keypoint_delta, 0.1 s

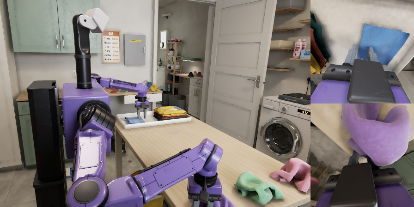R 157 498 561, 0 100 0, 100 0 -7, 28. L -87 480 1494, 0 100 0, -95 0 -32, 36. Base. Camera 1357, 1 24 97, 100 -2 0

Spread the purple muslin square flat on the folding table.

R500500500 L500503500502499500502499500 B500500500
